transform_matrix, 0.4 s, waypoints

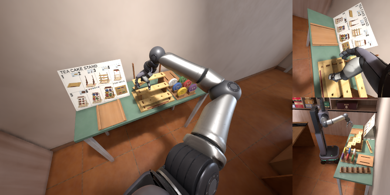R 459 -318 239, -19 -4 -98, 91 36 -19, 63, tips 13 1 104, 20 77 105, 6 77 105, -9 34 55. Base. Head -39 47. Camera 112 -53 611, 53 -43 -73, -63 -77 0
matrix: -0.359 0.914 -0.189 0.459 0.933 0.359 -0.038 -0.318 0.033 -0.190 -0.981 0.239; gripper: 0.063; thumb: 0.013 0.001 0.104; index: 0.020 0.077 0.105; middle: 0.006 0.077 0.105; ring: -0.009 0.034 0.055
base: 0.000 0.000 0.000
head: -0.688 0.813

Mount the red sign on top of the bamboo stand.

matrix: -0.333 0.921 -0.201 0.457 0.943 0.325 -0.071 -0.324 0.000 -0.213 -0.977 0.240; thumb: 0.013 0.002 0.104
